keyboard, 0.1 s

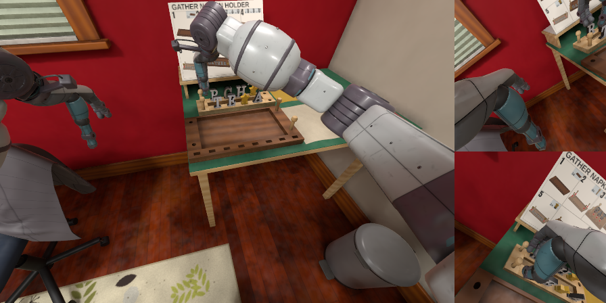R -95 329 649, 0 100 -1, -24 1 97, 36, tips 22 30 153, 30 86 154, 6 86 154. L -397 325 394, 0 100 0, 23 0 -97, 119, tips 22 14 152, 30 -130 154, 6 -130 154. Base. Camera 460, 0 75 67, 100 0 0

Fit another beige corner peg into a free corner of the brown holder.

R> a4 f6
